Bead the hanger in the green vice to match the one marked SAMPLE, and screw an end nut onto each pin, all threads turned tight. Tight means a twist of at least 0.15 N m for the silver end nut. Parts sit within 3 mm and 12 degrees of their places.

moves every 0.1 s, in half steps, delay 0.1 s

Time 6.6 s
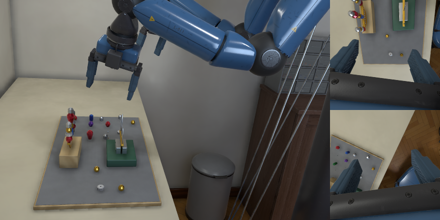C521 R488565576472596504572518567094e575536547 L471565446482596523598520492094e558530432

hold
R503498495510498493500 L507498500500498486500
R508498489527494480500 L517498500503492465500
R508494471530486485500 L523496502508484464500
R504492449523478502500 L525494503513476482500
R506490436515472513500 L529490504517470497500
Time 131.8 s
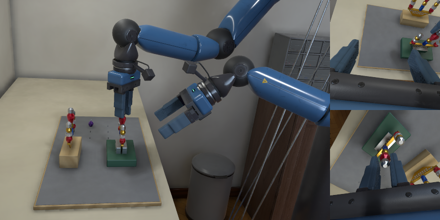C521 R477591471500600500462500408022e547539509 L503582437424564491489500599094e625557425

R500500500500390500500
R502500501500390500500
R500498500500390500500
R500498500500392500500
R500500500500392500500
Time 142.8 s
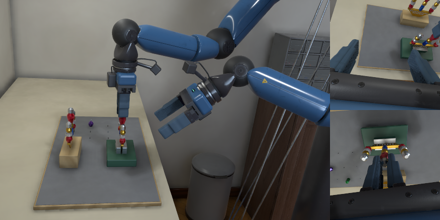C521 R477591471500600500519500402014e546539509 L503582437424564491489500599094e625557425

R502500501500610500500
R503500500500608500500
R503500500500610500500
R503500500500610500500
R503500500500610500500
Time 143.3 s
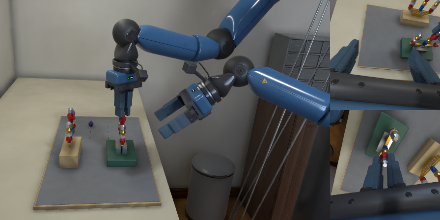C521 R477591471500600500424500435014e547539510 L503582437424564491489500599094e625557425

R503500500500610500500
R501500498500610500500
R501500498500610500510
R500500500500610500508
R500500500500602500500
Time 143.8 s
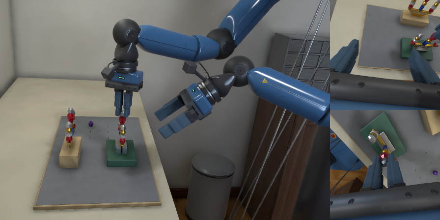C521 R477591471500600500406500533014e547539510 L503582437424564491489500599094e625557425

R500498500500564500500
hold
R500500500
R500500500500500500500
hold
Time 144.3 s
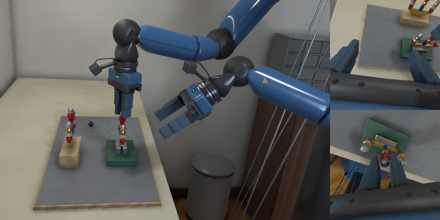C521 R477591471500600500432500574022e547539510 L503582437424564491489500599094e625557425

hold
R500498500500456500500
R500498500500414500500
R500500500500400500500
R500500500500398500500
R500500500500398500500
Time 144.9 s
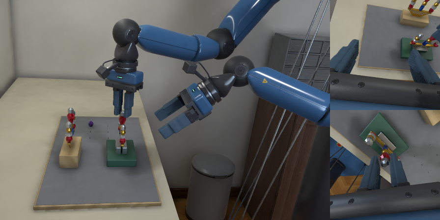C521 R477591471500600500405500531022e546539509 L503582437424564491489500599094e625557425

R502500501500398500500
R502500501500398500500
R500498500500398500500
R500498500500398500500
R500500500500398500500
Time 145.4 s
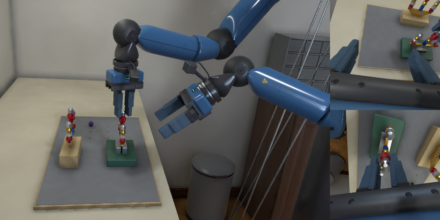C521 R477591471500600500421500439022e547539510 L503582437424564491489500599094e625557425

R500500500500398500500
R500500500500398500500
R500500500500400500500
R500500500500400500500
R500498500500398500500
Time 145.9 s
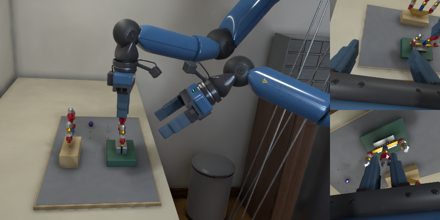C521 R477591471500600500505500400022e547539510 L503582437424564491489500599094e625557425

R500498500501398498500
R500500500501398498500
R502500501500398500500
R502500501500398500500
R500500500500398500500
